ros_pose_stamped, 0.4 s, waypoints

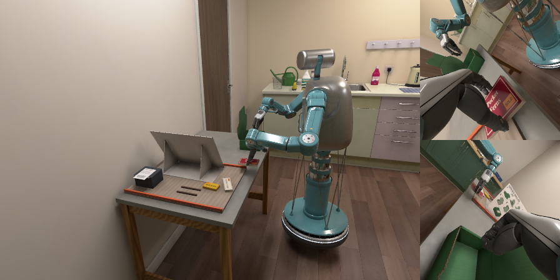R 450 1 151, 22 15 -96, 28 94 21, 0, tips 13 40 124, 22 48 125, 4 50 125. L 415 378 84, 28 0 -96, 0 100 0, 71, tips 15 3 125, 22 -83 125, 5 -83 125. Base. Camera 109 1747 771, 35 -86 -37, -93 -36 -6
right_pose: {position: {x: 0.4505, y: 0.0009, z: 0.1508}, orientation: {x: 0.150, y: 0.980, z: 0.091, w: 0.099}}
right_gripper: {position: 0.0000}
right_thumb: {thumb_x: 0.0134, thumb_y: 0.0396, thumb_z: 0.1236}
right_index: {index_x: 0.0221, index_y: 0.0479, index_z: 0.1248}
right_middle: {middle_x: 0.0043, middle_y: 0.0495, middle_z: 0.1246}
left_pose: {position: {x: 0.4153, y: 0.3779, z: 0.0836}, orientation: {x: 0.000, y: 0.990, z: 0.001, w: 0.141}}
left_gripper: {position: 0.0714}
left_thumb: {thumb_x: 0.0149, thumb_y: 0.0031, thumb_z: 0.1247}
left_index: {index_x: 0.0217, index_y: -0.0835, index_z: 0.1254}
left_middle: {middle_x: 0.0046, middle_y: -0.0830, middle_z: 0.1249}
base: {forward: 0.0000, left: 0.0000, turn_left: 0.000}

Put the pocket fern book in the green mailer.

right_pose: {position: {x: 0.4507, y: 0.0021, z: 0.1507}, orientation: {x: 0.150, y: 0.980, z: 0.091, w: 0.099}}
right_gripper: {position: 0.0003}
right_thumb: {thumb_x: 0.0146, thumb_y: 0.0431, thumb_z: 0.1224}
right_index: {index_x: 0.0221, index_y: 0.0508, index_z: 0.1253}
right_middle: {middle_x: 0.0043, middle_y: 0.0490, middle_z: 0.1243}
left_pose: {position: {x: 0.4151, y: 0.3780, z: 0.0837}, orientation: {x: 0.001, y: 0.990, z: 0.001, w: 0.141}}
left_gripper: {position: 0.0575}
left_thumb: {thumb_x: 0.0165, thumb_y: -0.0268, thumb_z: 0.1248}
left_index: {index_x: 0.0204, index_y: -0.0600, index_z: 0.1214}
left_middle: {middle_x: 0.0050, middle_y: -0.0796, middle_z: 0.1247}
base: {forward: 0.0011, left: -0.0563, turn_left: 0.047}
